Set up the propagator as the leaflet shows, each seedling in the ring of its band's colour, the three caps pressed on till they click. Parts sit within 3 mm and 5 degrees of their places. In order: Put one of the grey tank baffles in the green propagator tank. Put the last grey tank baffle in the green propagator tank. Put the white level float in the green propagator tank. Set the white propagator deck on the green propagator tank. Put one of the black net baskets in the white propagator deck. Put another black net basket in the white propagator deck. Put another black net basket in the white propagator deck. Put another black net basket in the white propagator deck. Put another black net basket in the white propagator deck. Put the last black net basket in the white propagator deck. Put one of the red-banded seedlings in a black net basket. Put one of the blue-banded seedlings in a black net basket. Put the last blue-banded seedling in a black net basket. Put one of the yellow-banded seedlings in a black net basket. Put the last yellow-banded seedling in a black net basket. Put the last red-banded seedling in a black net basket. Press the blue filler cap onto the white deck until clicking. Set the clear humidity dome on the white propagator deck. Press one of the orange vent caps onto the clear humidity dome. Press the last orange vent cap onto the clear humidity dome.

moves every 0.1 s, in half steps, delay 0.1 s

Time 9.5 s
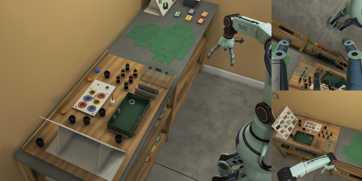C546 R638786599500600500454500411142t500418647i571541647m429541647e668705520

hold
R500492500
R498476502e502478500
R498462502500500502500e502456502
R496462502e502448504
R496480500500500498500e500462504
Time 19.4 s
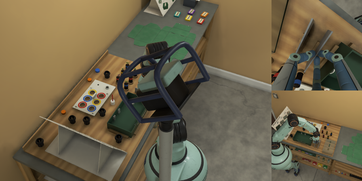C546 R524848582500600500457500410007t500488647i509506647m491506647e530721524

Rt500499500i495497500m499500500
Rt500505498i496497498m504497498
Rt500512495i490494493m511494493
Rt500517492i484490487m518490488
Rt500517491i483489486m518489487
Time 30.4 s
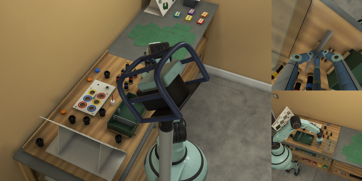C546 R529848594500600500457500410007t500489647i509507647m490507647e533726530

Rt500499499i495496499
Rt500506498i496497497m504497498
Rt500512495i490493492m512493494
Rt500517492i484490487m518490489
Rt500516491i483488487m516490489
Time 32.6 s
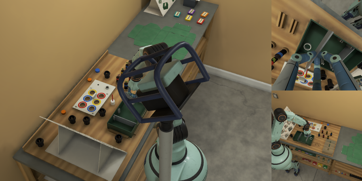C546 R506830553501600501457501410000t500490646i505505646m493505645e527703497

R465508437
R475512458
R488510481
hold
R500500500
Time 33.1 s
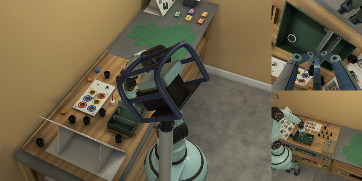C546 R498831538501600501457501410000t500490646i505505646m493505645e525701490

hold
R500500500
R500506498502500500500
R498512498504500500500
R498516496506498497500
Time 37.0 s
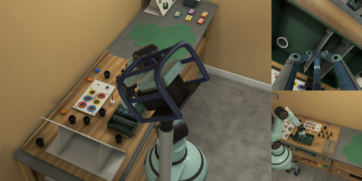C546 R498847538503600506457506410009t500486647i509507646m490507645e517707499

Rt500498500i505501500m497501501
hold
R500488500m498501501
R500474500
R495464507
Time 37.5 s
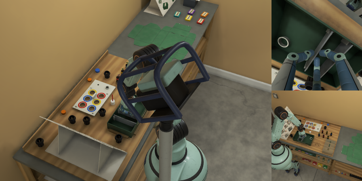C546 R498845538503600506457506410016t500484647i514508646m487508646e517707498

R486462516498500500500t500499500i502501501m498501500
R467464534
R450468554496500502500t500498500m498501500
R437474567496500502500
R431476572496500502500t500498500i502501500m498501500
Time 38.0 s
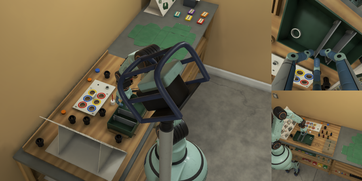C546 R489836547502600504457504410019t500482647i515509647m485509647e519706496

R433478572496500502500
R435480567496500502500t500498500
R448484556t500499500
R464490540
R480494520
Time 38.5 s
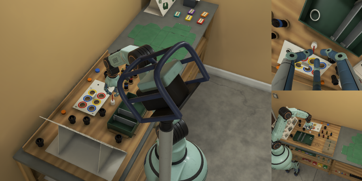C546 R472830565501600500457501410023t500480647i517510647m483510647e511715507

hold
hold
R500512500498500500500
R500526502
R498538504
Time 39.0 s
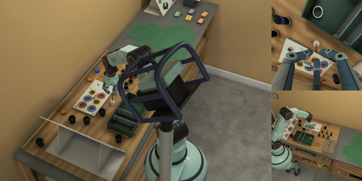C546 R471832566501600500457500410024t500480647i517510647m483510647e510716508

R498542502t500504500i497498500m503498500
R500536500t500503499i495497498m504497498
R500524500t500503500i497498500m503498500
R500512500t500504499i495497498m505497498
Rt500499500i501500500m499501500
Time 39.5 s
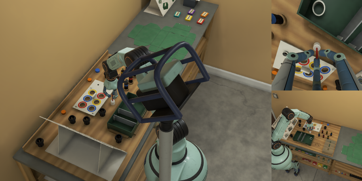C546 R471840566501600500457500410016t500483646i513508646m486508646e507720512

Rt500500501i501500501m499500501
Rt500503501i498499501m502499501
Rm502498501
Rt500506500i495497500m504498500
Rt500506500i495497500m504498500
Rt500506500i496497500m505498500
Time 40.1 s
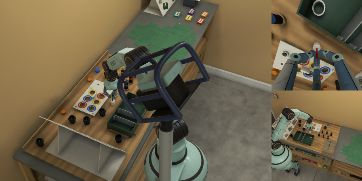C546 R471841566500600500457500410009t500488647i510506647m489506647e507720512

Rt500506500i495497500m504497500
Rt500503498i496498498m503498498
Rt500506495i491495493m508495494
Rt500510493i486492490m513492491
Rt500511494m514492491
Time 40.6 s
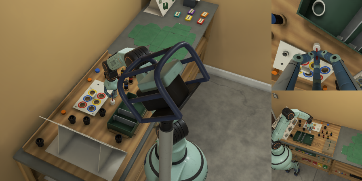C546 R471840566500600500457500410002t500492647i507504647m491505647e507720512

hold
hold
R500486500
R502468500
R508446499500502502500
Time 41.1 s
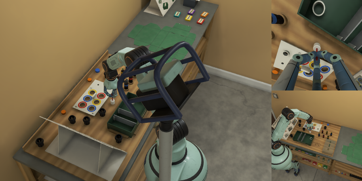C546 R471837566500600500457500410001t500493646i507504646m491505646e508718510

R520434500
R545434503500504500500
R569448505500508498500
R585470505500510498500
R593492504498510500500
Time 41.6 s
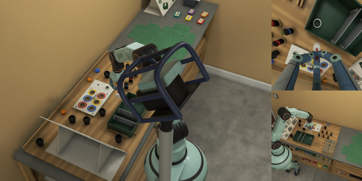C546 R486823567500600500452500412001t500493646i507504646m491505646e519709504

R587514503498508500500
R575530502500506498500
R545538503500504498500
R520534502
R506520499
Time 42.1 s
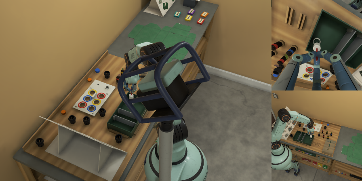C546 R501829567499600499448499415001t500493646i507504646m491505646e524708505

hold
R500502500
hold
R500500500i487494492
hold
R500508500
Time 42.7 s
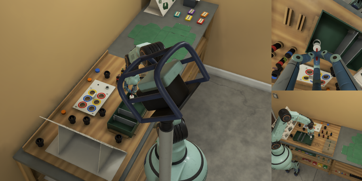C546 R502831567500600499448499415001t500493646i507504646m491505646e524709507

R502524500502500500500
R502532500
R500530500
R500526500
R500522500
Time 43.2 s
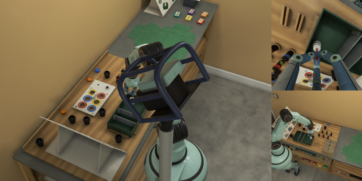C546 R502837567500600500448500415001t500493646i507504646m491505646e522712510

R500514500
R500506500
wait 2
Rt500505498i493497497m507495496
Rt500500501i499500500m501500500
Rt500498500i502501500m498501500
Rt500496500i503502500m497502500
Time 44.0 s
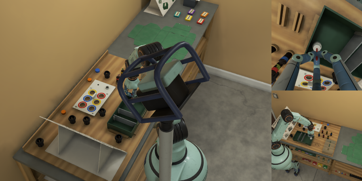C546 R502840567500600500448500415002t500492647i507504647m491505647e522713511

Rt500497499
R500500500i502501500
Rt500498500m501500500
Ri501501500m501500500
R500490500m500499500
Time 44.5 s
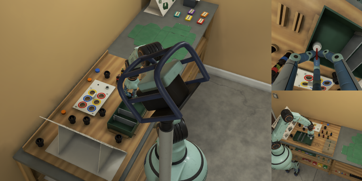C546 R502840567500600500448500415009t500488647i510506646m489507647e522713511

R500474500i501500500m499500500
R498464500i501500500
R496460500
R478466504t500498500i502501500m499501500
R449480512500498500500
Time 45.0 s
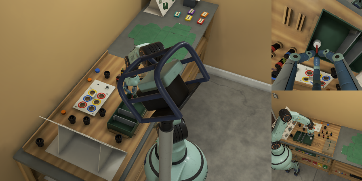C546 R501832567500600500448500415011t500487647i511507646m488507647e523710507

R422492519500496500500t500497500i503502500m498501500
R404502523500496500500i502501500m498501500
R394508524500496500500t500497500i503502500m497502500
R392510524500494500500i502501500
R392512524500494502500t500497500i503502500m497502500
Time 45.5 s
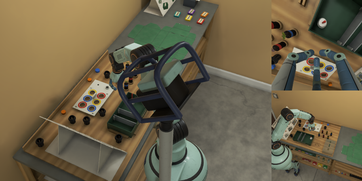C546 R477831573501600500451501413018t500483647i515509646m485508646e514716511

R394514524500494502500i502501500
R396518521t500497500i503502500m497502500
R398520521500496502500i502501500m498501500
R414522520500496502500t500498500i502501500m498501500
R441524514500496502500
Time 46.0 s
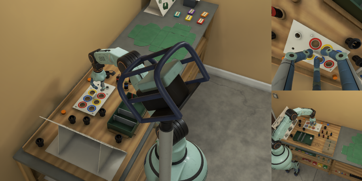C546 R447836579501600500455500410026t500479647i518511646m482511646e496735518

R469520507
hold
hold
hold
hold
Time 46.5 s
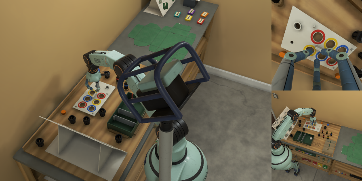C546 R443838580500600500456500410027t500478647i519511646m481511646e494739520

R500514502
R498530502
R498546502
R500552502
R500544502
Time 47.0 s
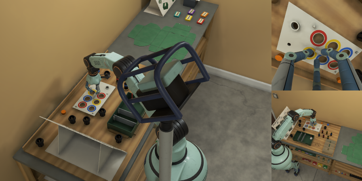C546 R443846581500600500456500410027t500478647i519511646m481511646e493742521

R500528502
R500514500
hold
hold
Rt500505500i496498500m504498500
hold
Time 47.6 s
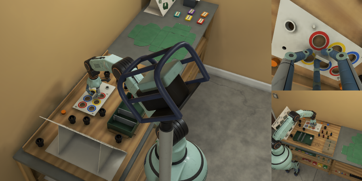C546 R443851581500600500456500410027t500478647i519511646m481511646e491746522

Rt500505500i496498500m504498500
Rt500505500i496497500m504497500
Rt500505500i496497500m504497500
Rt500505500i496497500m504497500
Rt500505500i495498500m505498500
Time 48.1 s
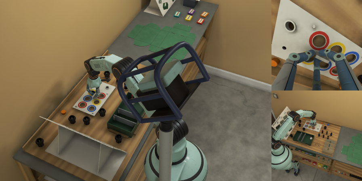C546 R443851581500600500456500410014t500486647i513508647m487508647e491746522

Rt500505500i499500500m505498500
Rt500503499i495498498m504498498
Rt500509494i487493492m512493492
Rt500513492i482489488m517490488
Rt500512493i483490489
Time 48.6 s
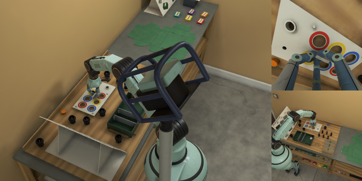C546 R443851581500600500456500410005t500491646i511505646m490505646e491746522

Rm515492490
hold
Ri484492491
R500496500m515493491
R500482500
R500464500
R502440498
R502418498i482492489m516492490
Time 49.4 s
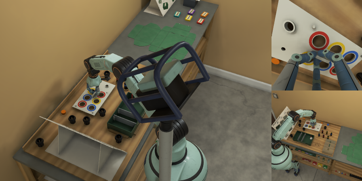C546 R443848581500600500456500410005t500491646i511505646m490505646e492744522

R504400496t500513492i480491487m518491488
R505396493t500515491i478490485m521490486
R511404489i477489484m522490485
R516420482t500515491
R525454471
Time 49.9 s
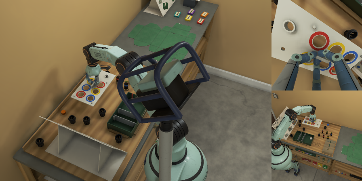C546 R445820579500600501456500410004t500492645i510505646m490505646e499729514

R534484458498500500500
R548500442
R563506429498500500500
R574508423
R581508429496500500500
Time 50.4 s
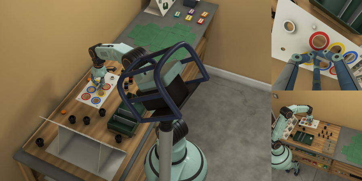C546 R456817566499600500456499410004t500492645i510505646m490505646e506717505

R588510436
R590510444
R598508455496500498500
R601508463
R597510467
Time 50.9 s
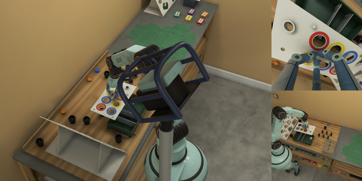C546 R483820548498600497456497410004t500492645i510505646m490505646e522703492

R589514472498500500500
R562520481
R533526490
R512518497
hold
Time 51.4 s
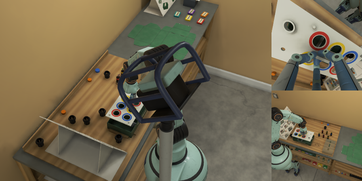C546 R499825543497600496456496410004t500492645i510505646m490505646e527700490

hold
hold
R500514502498500498500
R500530502t500514492i477490485m523490485
R500534502
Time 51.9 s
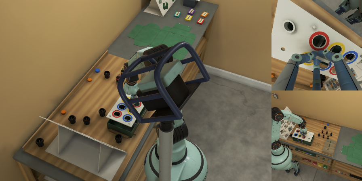C546 R500827543498600496456495410004t500492645i510505646m490505646e527701491

R500532500
R500534500
R500534500
R500528500
R500522498
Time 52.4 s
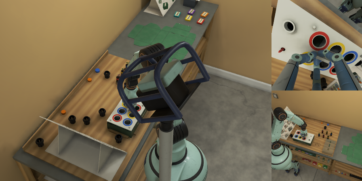C546 R500837543499600495456495410004t500492645i510505646m490505646e523705498

R502510498
hold
R500500500i476490484m523491484
hold
R500502500t500510494i481492489m518493489
R500500500t500503498i493497497m506497497
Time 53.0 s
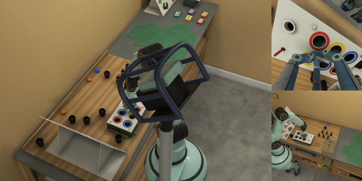C546 R500840543499600495456495410004t500492645i510506646m491505646e522706500

R500496500t500499500i501500500m499500500
R500484500t500497500i503502500m498501500
R498468498t500495500i504503500m496503500
R485462490t500496500
R470464479t500496500i501501500
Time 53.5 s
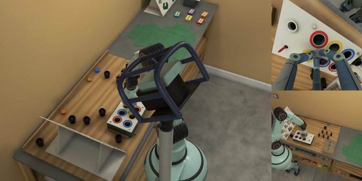C546 R499835542498600496456495410013t500488645i514508646m487507646e523704497

R448462463t500497501
R430458449498502500500t500496501i501501500m498501500
R421454440498508500500
R419454440498516500500t500496500i502502500m498502500
R419452442496526500500t500497500i502501500
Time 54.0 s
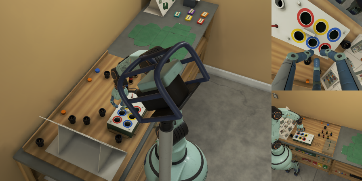C546 R483824530499600496452496412020t500483646i516509646m484509646e523700486

R418450447496534500500t500496500i503502500m497502500
R416448449496534500500i502501500
R416448451496534500500t500497500i503501500m497501500
R417448455496532500500i502501500
R415448455494530501500t500498500i502501500m498501500
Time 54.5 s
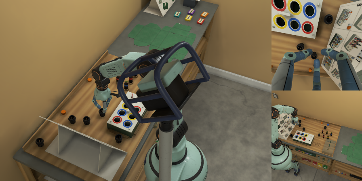C546 R458808515498600494426495432029t500477646i519511646m481511646e520699477

R413446455494530501500
R413448457496528500500t500498500i502501500m498501500
R413450457496526500500
R411452457496524500500t500498500i502501500m498501500
R411456455498522500500
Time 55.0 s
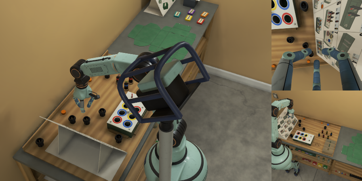C546 R436795504497600492413494452033t500475646i521512647m479512646e514701476

R410460451498520500500t500498500i502501500
R412466445498516500500t500499500i501501500m499501500
R413472439498516500500t500499500i501501500
R416478433498516500500
R418486431496512502500t500499500i501501500m499501500
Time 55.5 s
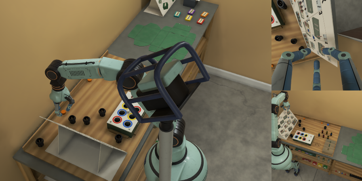C546 R412785489497600492405495468037t500473646i523513647m477513646e499709474

R418496429496510502500
R420506430498512500500t500499500m499501500
R425522438498512500500i501500500
R428538450498510500500t500499500m499500500
R429558461498512502500i501500500
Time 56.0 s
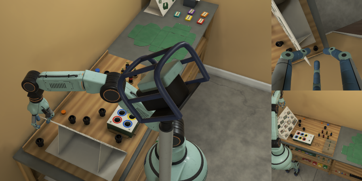C546 R388788470497599491402495480040t500472646i524514647m476514646e477727467

R432576471498514502500t500498500i501501500m498501500
R440588484498516500500i501501500
R447596496498518500500t500498500i502501500m498501500
R459600513498520500500
R469600528498520500500
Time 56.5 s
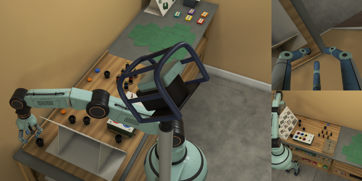C546 R374810466496599490400495494044t500470646i526515647m474515646e464746466

R477596543498514500500
R484592554498508500500
R497574563500504502500
R508552570
R516530559
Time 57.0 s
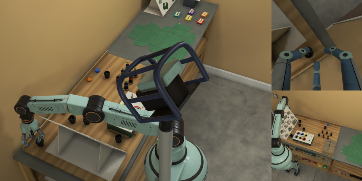C546 R371834482495599489400496504045t500469646i527515647m473515646e459762474

R517522542
R511510523
hold
hold
hold
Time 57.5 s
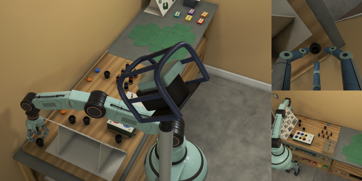C546 R373837487495599489400495504045t500469646i527515647m473515646e460760477

R500520502
R500542504
R500548504
R500540502
R500524500
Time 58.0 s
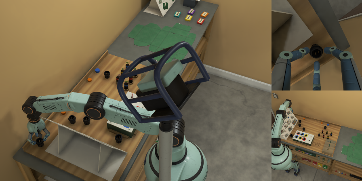C546 R373845488495599489400495503045t500469646i527515647m473515646e460763477

hold
hold
Rt500505500i495497500m504498500
hold
Rm504498500
Rt500504500i495497500m504498500
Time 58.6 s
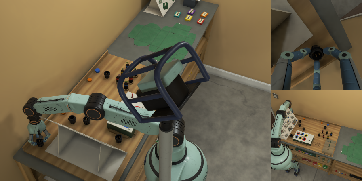C546 R373847488495599489400495504039t500473646i524513647m476514646e459764477

Rt500504500i495497500m504498500
Rt500504500i495497500m504498500
Rt500499500i500500499m504497500
Rt500501499i497498498m501499499
Rt500507498i490495496m507496497
